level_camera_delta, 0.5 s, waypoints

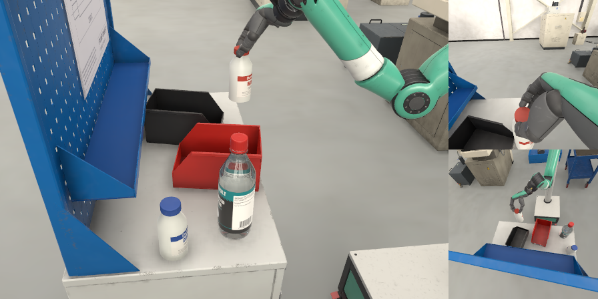R 60 356 1019, -53 84 8, 15 0 99, 34, tips 21 29 153, 30 84 154, 5 83 154. Camera 631, 1 57 82, 100 -2 0

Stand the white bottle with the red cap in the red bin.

R490469300499470499485t502523494i500486496m500493497
